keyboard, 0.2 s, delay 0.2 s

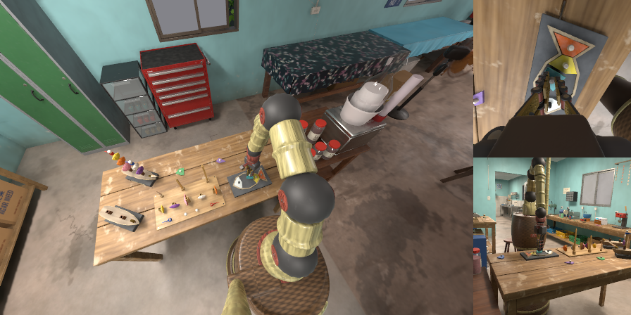R 95 956 505, 0 100 0, 64 0 -77, 11. Base. Camera 1025, 0 83 55, 100 0 0

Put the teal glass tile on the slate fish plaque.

> r1 s1 x11
